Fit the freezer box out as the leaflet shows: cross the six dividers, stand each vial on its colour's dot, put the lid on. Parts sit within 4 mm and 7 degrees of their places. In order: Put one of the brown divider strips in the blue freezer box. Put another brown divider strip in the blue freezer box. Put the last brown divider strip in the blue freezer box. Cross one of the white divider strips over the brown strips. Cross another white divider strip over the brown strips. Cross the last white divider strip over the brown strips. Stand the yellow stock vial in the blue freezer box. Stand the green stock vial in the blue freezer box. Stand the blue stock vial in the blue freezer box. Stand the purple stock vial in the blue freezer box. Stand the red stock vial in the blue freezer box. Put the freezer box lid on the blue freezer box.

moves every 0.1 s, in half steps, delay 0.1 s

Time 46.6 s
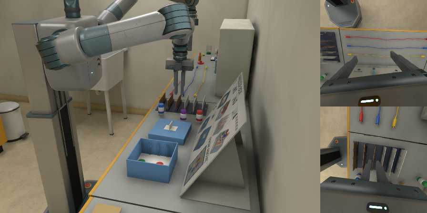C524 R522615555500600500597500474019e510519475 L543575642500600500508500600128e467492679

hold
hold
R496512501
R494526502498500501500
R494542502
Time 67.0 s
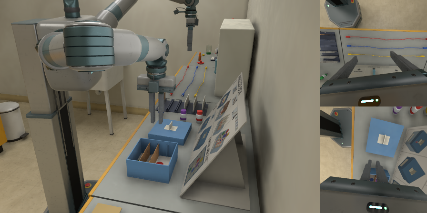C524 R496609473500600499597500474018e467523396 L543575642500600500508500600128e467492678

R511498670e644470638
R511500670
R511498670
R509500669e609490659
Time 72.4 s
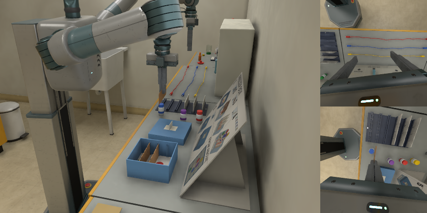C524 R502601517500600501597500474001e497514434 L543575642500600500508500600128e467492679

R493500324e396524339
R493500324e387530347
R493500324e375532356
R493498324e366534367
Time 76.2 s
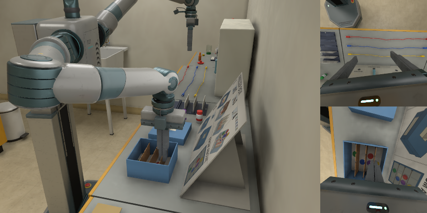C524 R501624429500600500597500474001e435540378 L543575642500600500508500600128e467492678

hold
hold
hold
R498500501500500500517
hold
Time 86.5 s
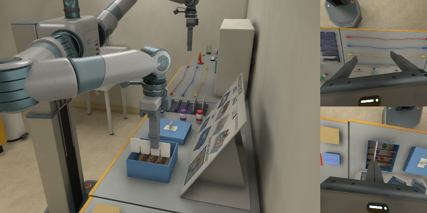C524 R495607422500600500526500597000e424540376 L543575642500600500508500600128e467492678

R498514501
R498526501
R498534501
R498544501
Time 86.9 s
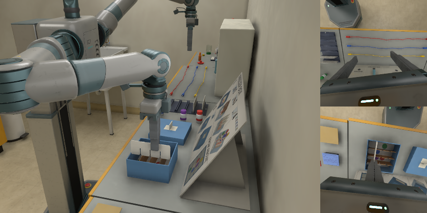C524 R495611422500600500526500597000e424541376 L543575642500600500508500600128e467492678

R500552500
R498560501
R498562501499500498500
R498552501
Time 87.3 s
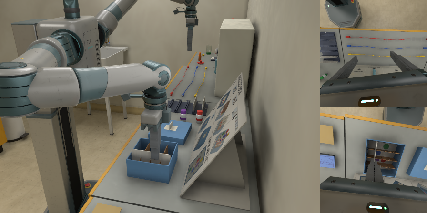C524 R495620422500600500526500597000e424543376 L543575642500600500508500600128e467492678

R498536501
hold
R498506501
hold
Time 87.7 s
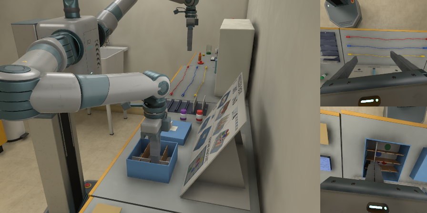C524 R495624422500600500526500597000e425544376 L543575642500600500508500600128e467492678

hold
R498502501500500500518
hold
hold
R498498501
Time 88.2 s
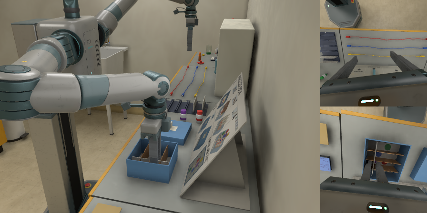C524 R495625422500600500526500597018e425544376 L543575642500600500508500600128e467492678

R498494501
R496482501
R498464501
R499442503
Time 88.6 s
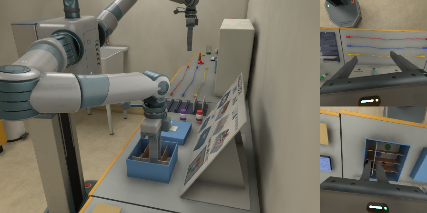C524 R495623422500600500526500597018e424544376 L543575642500600500508500600128e467492678

R501426508
R508426529500504500500e528470507
R518436557500510500500e555468512
R534456596500524500500e595462524
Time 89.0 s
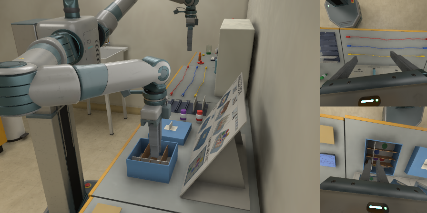C524 R496612426501600500528500596018e427540376 L543575642500600500508500600128e467492678

R547474626500538500500
R556488648500552500500
R559494655500558500500
R559498660500562500500e664470580
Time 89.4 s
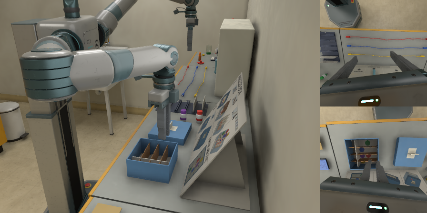C524 R504609447500600499550501587018e448535384 L543575642500600500508500600128e467492678

R556498658502564499500e658470593
R559498660502566499500
R558498658501566497500
R559498660501566497500
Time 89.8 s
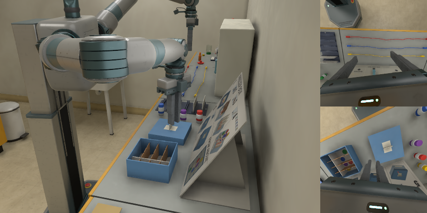C524 R514609472500600499577501564018e473530399 L543575642500600500508500600128e467492679

R558498658501566497500e625486625
R558498658502566499500e614484631
R558498658502566499500
R560498657503566497500
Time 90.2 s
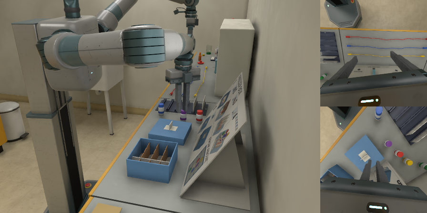C524 R523609498499600499595501532018e492528420 L543575642500600500508500600128e467492679

R558500658503564497500
R559500655501564497500
R559500655501564497500e565498653
R557504650501558497500
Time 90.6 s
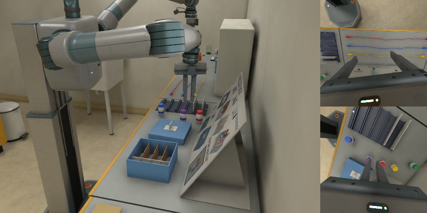C524 R533609523500600499600500497018e505528444 L543575642500600500508500600128e467492679

R554510640501548497500
R542520612501534497500
R531528580
R518528545
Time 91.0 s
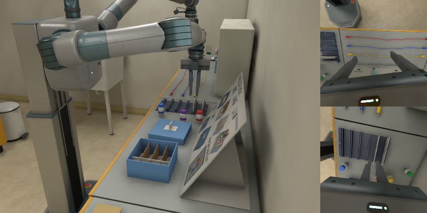C524 R540612543500600499597500475018e511529465 L543575643500600500508500600128e467492679

R509522520
hold
R498504501502500499500
hold
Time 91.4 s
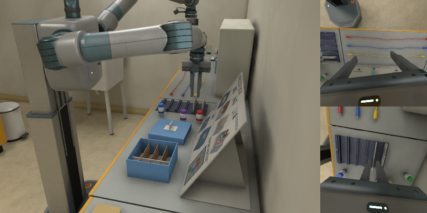C524 R541615546500600499597500474018e511531468 L543575642500600500508500600128e467492678

hold
hold
R499498496
hold
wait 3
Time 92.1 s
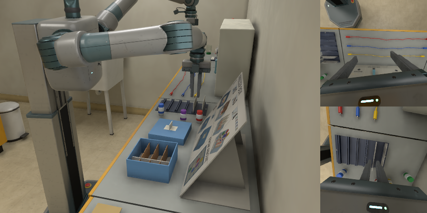C524 R541615546500600500597500474018e511532468 L543575642500600500508500600128e467492679

R497498497
R496498495
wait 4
R497512499
R499526498
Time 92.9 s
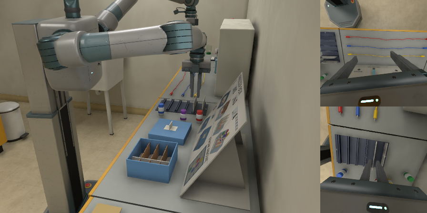C524 R541615546500600500597500474018e511532467 L543575642500600500508500600128e467492679

R497542499
R499548498
R497542499
R497530499
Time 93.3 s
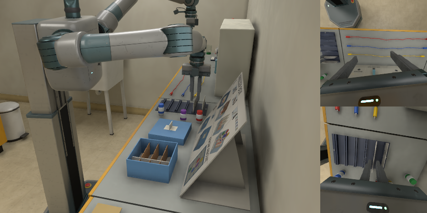C524 R541622546500600500597500474018e512536468 L543575642500600500508500600128e467492679

R497514499
R497506499500500500482
hold
hold
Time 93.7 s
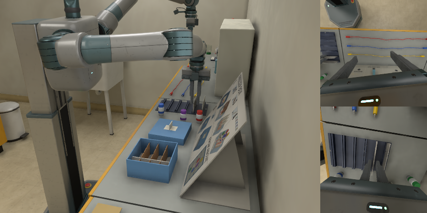C524 R541624546500600500597500474002e512537468 L543575642500600500508500600128e467492679

hold
R497496497
R497484497
R497468497
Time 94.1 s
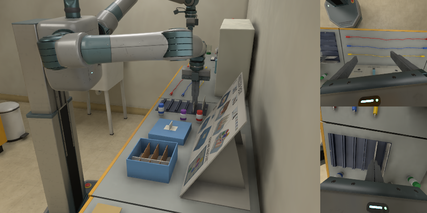C524 R541624546500600500597500474000e512537468 L543575642500600500508500600128e467492679

R497436499
R497408497
R493396486500498500500
R484402467500494500500
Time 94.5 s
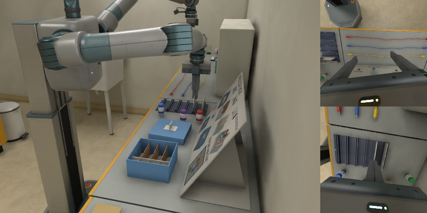C524 R541612545500600500597500474000e511530467 L543575642500600500508500600128e467492679

R472422432500480500500e479452433
R460444398500466500500e468462399
R447468368500452500500
R440484354500442500500
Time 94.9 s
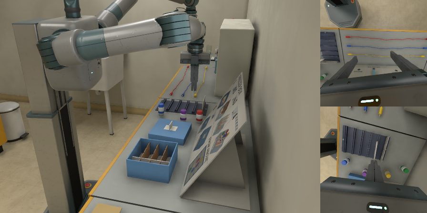C524 R536602532501600500599499489000e507523452 L543575642500600500508500600128e467492678

R435494347501436502500
R435496345499434503500
R435498345499434503500e425514359
R436500344498434501500e412512359
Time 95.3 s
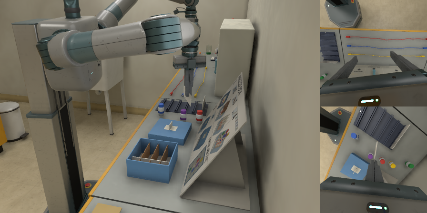C524 R526601505501600500596499528000e497525428 L543575642500600500508500600128e467492679

R436500342498434501500
R434500343498434501500
R434500343499434503500
R436500344499434503500e375524381
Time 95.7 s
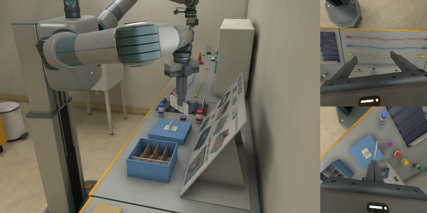C524 R517601483501600500582499557000e480527406 L543575642500600500508500600128e467492679

R436500344498434501500e368524392
R436498344498432501500e361524401
R435498345498432501500e356530411
R435500347498434501500e354532422
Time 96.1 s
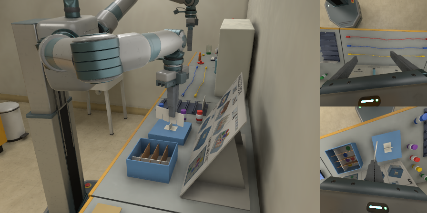C524 R508601458501600500556499583000e458532389 L543575642500600500508500600128e467492679

R437506352498442501500e358536436
R441514364498452501500e370532451
R453524391498466501500
R466530421498480501500
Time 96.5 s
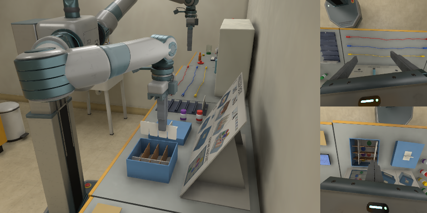C524 R499603436501600500530499595000e435537379 L543575642500600500508500600128e467492679

R480526454
R490520478
hold
R497504499
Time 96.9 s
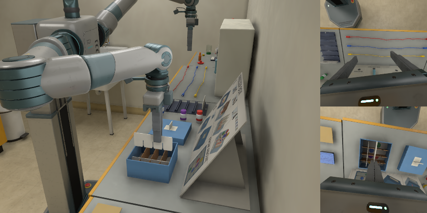C524 R497607430501600500526500597000e430539377 L543575642500600500508500600128e467492678

hold
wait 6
R499498503
hold
hold
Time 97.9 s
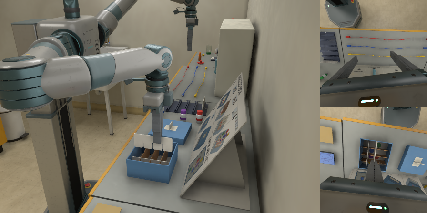C524 R497607430501600500526500596000e430539377 L543575642500600500508500600128e467492678

R499506503
R501514502
R500526500
R500534500
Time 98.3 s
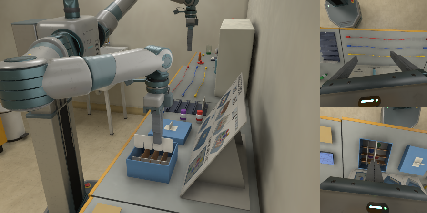C524 R497609430500600500526500596000e430540377 L543575642500600500508500600128e467492678

R498544501
R498552501
R498560501
R498562501
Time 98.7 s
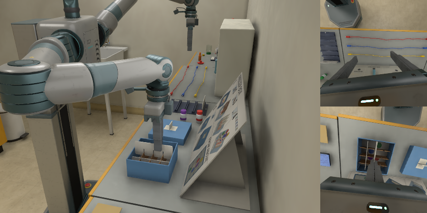C524 R497617430500600500526500596000e431542377 L543575642500600500508500600128e467492678

R498552501
R498534501
R498518501
hold
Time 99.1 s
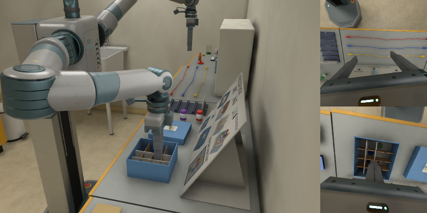C524 R497624430500600500526500596000e432544377 L543575642500600500508500600128e467492678

hold
hold
R498500501500500500518
hold
hold
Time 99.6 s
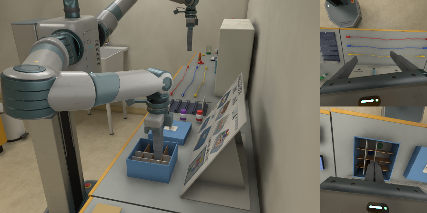C524 R497624430500600500526500596018e432544377 L543575642500600500508500600128e467492678

hold
R498490501
R498476501
R498456501
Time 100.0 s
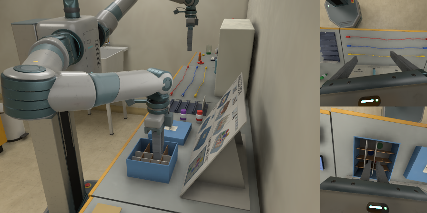C524 R497623430500600500526500596018e431544377 L543575642500600500508500600128e467492678

R499434503
R505426513500502500500
R515430535500504500500e535470509
R530446566500514500500e576468524
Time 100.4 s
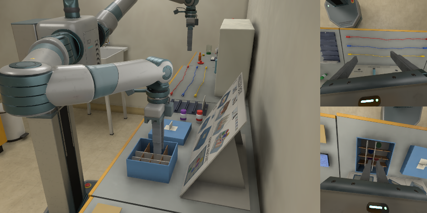C524 R498613432501600500527500596018e432541378 L543575642500600500508500600128e467492678

R545464598500528500500e611468537
R559480624500544500500e638468553
R566490640500556500500
R568496646500562500500
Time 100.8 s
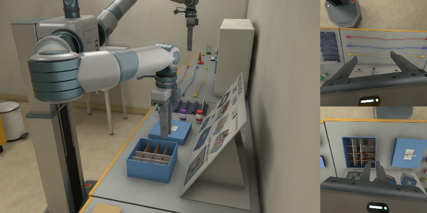C524 R508609452500600499549501587018e451536385 L543575642500600500508500600128e467492678

R569496647500564500500
R569498647502566499500e643484598
R569498647501566497500e635484607
R569498647501566497500e628486616
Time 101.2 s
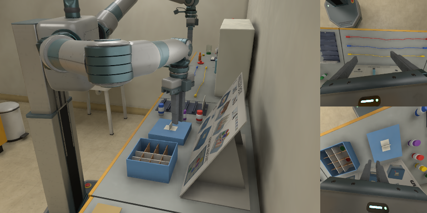C524 R518609473500600499574501567018e475533400 L543575642500600500508500600128e467492679

R569498647501566497500e620490623
R570498645502566499500e608490625
R570498645501566497500
R570498645501566497500
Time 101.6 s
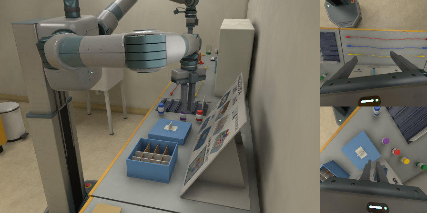C524 R529609496499600499593501537018e493531420 L543575642500600500508500600128e467492679

R570498645501566497500
R570498645501566497500
R570500645501566497500
R567504642501562497500e555506650
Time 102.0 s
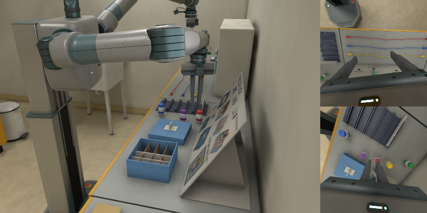C524 R540609520499600499600501501018e505531443 L543575642500600500508500600128e467492679

R564510634501554497500e545512645
R555518614501540497500e531514625
R541526585501524497500
R527528552501512497500
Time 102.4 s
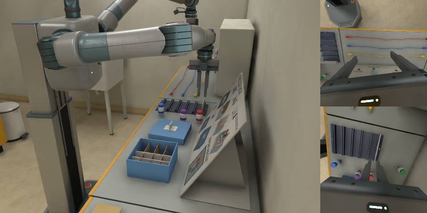C524 R550611540499600499597500476018e511533465 L543575643500600500508500600128e467492679

R513522525
R505514509
hold
hold
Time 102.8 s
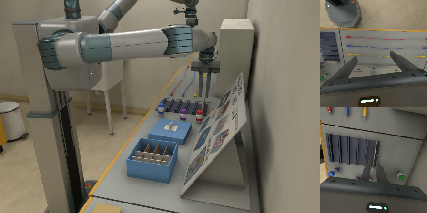C524 R551614543500600499596500474018e512535469 L543575642500600500508500600128e467492678

R499500498
hold
hold
hold
hold
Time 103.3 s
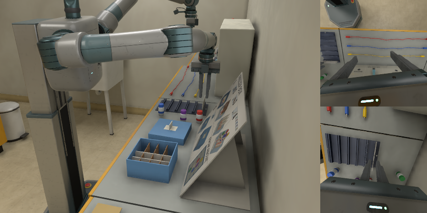C524 R552615543500600499597500474018e512535469 L543575642500600500508500600128e467492679

hold
R497498497
R496498495
hold
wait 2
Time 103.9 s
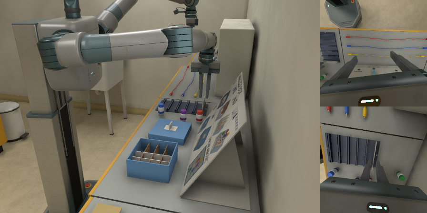C524 R551615543500600499597500474018e512535468 L543575642500600500508500600128e467492679

hold
R497510499
R497524499
R497542499
R497550497
R497544497502500499500
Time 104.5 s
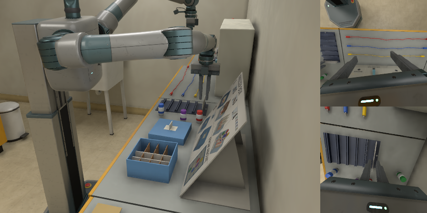C524 R552619543500600499597500474018e512538469 L543575642500600500508500600128e467492679

R497530499
hold
R497504499500500500482
hold
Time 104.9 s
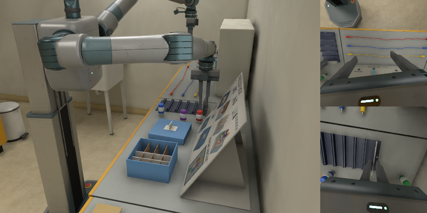C524 R552624543500600500597500474018e512540468 L543575642500600500508500600128e466492679

hold
hold
R497498497
R497484497
R497466497
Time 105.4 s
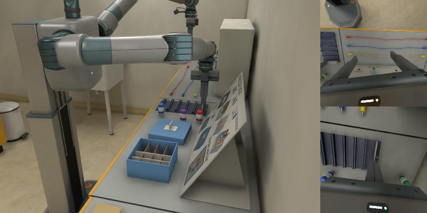C524 R551624543500600500597500474000e512540468 L543575642500600500508500600128e467492679

R497432499
R497404497
R490394482500496500500
R478402461500490500500
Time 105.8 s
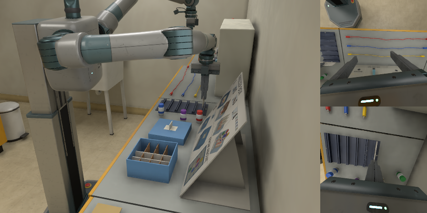C524 R551612542500600500597500474000e512533467 L543575642500600500508500600128e467492679

R459424425500474500500
R442448391500458500500
R429470364500444500500
R422486352500434500500e447496351
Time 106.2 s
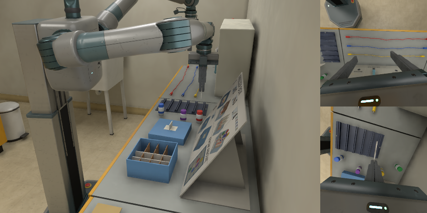C524 R544602528501600500600499492000e507527451 L543575642500600500508500600128e467492678

R418494347499428503500e435500347
R417500345499426503500e426504350
R417500345499426503500
R417500345499428503500
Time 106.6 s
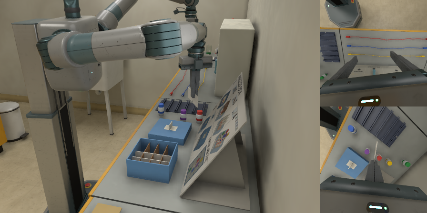C524 R532601504501600500595499531000e496527426 L543575642500600500508500600128e467492679

R417500345499428503500
R417500343499428503500
R417500343498426501500e378520376
R417500343498426501500e368520383
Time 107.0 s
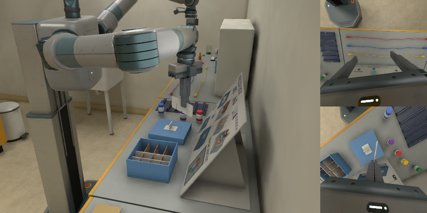C524 R520601479501600500575499566000e479531404 L543575642500600500508500600128e467492679

R417500345498426501500e357522389
R418502347499428503500e353526401
R420506352499434503500e350528413
R425512361499442503500
